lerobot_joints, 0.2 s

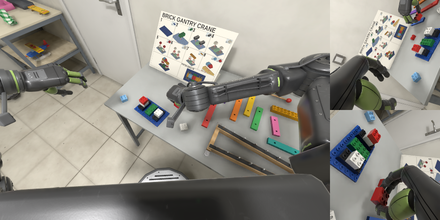R joints 87 36 -105 129 34 -76 56, 426 -83 890, 25 -31 -92, 76 65 -1, 26, tips 15 26 124, 24 67 125, 6 67 125, -10 43 56, -22 42 51. L joints 10 47 20 121 86 -82 -48, 428 306 1007, 46 -9 -88, -38 88 -29, 44, tips 15 -17 124, 24 -76 125, 6 -77 125, -10 -40 66, -21 -39 59. Torso joints 403. Base. Head -3 57. Camera 92 -2 1358, 54 -3 -84, -5 -100 0
{"right_j1.pos": 86.8, "right_j2.pos": 35.7, "right_j3.pos": -105.3, "right_j4.pos": 128.5, "right_j5.pos": 33.6, "right_j6.pos": -75.9, "right_j7.pos": 55.8, "right_grip.pos": 27, "right_thumb_x.pos": 15.0, "right_thumb_y.pos": 26.3, "right_thumb_z.pos": 124.2, "right_index_x.pos": 23.6, "right_index_y.pos": 67.3, "right_index_z.pos": 125.1, "right_middle_x.pos": 6.5, "right_middle_y.pos": 67.5, "right_middle_z.pos": 124.9, "right_ring_x.pos": -10.0, "right_ring_y.pos": 43.2, "right_ring_z.pos": 55.8, "right_little_x.pos": -21.6, "right_little_y.pos": 41.5, "right_little_z.pos": 51.3, "left_j1.pos": 10.3, "left_j2.pos": 47.2, "left_j3.pos": 20.5, "left_j4.pos": 120.6, "left_j5.pos": 86.1, "left_j6.pos": -81.9, "left_j7.pos": -47.8, "left_grip.pos": 46, "left_thumb_x.pos": 15.0, "left_thumb_y.pos": -17.4, "left_thumb_z.pos": 124.2, "left_index_x.pos": 24.1, "left_index_y.pos": -76.4, "left_index_z.pos": 125.5, "left_middle_x.pos": 6.1, "left_middle_y.pos": -76.7, "left_middle_z.pos": 125.0, "left_ring_x.pos": -9.7, "left_ring_y.pos": -40.2, "left_ring_z.pos": 65.9, "left_little_x.pos": -21.2, "left_little_y.pos": -38.7, "left_little_z.pos": 59.5, "t1.pos": 402.9, "forward.pos": 0.0, "left.pos": 0.0, "turn_left.pos": 0.0, "pan.pos": -2.9, "tilt.pos": 57.2}

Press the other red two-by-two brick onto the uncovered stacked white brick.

{"right_j1.pos": 85.2, "right_j2.pos": 26.1, "right_j3.pos": -104.3, "right_j4.pos": 124.6, "right_j5.pos": 33.3, "right_j6.pos": -77.3, "right_j7.pos": 56.7, "right_grip.pos": 12, "right_thumb_x.pos": 17.0, "right_thumb_y.pos": 47.3, "right_thumb_z.pos": 118.1, "right_index_x.pos": 22.3, "right_index_y.pos": 56.6, "right_index_z.pos": 122.2, "right_middle_x.pos": 6.0, "right_middle_y.pos": 57.1, "right_middle_z.pos": 121.0, "right_ring_x.pos": -10.4, "right_ring_y.pos": 42.6, "right_ring_z.pos": 55.9, "right_little_x.pos": -21.2, "right_little_y.pos": 41.5, "right_little_z.pos": 51.3, "left_j1.pos": 10.1, "left_j2.pos": 47.1, "left_j3.pos": 20.6, "left_j4.pos": 120.6, "left_j5.pos": 86.1, "left_j6.pos": -81.8, "left_j7.pos": -48.0, "left_grip.pos": 46, "left_thumb_x.pos": 15.4, "left_thumb_y.pos": -18.1, "left_thumb_z.pos": 124.3, "left_index_x.pos": 24.1, "left_index_y.pos": -75.8, "left_index_z.pos": 125.3, "left_middle_x.pos": 6.1, "left_middle_y.pos": -76.8, "left_middle_z.pos": 125.0, "left_ring_x.pos": -9.8, "left_ring_y.pos": -40.3, "left_ring_z.pos": 65.6, "left_little_x.pos": -20.9, "left_little_y.pos": -38.8, "left_little_z.pos": 59.1, "t1.pos": 404.1, "forward.pos": 0.0, "left.pos": 0.0, "turn_left.pos": 0.0, "pan.pos": -2.8, "tilt.pos": 57.2}
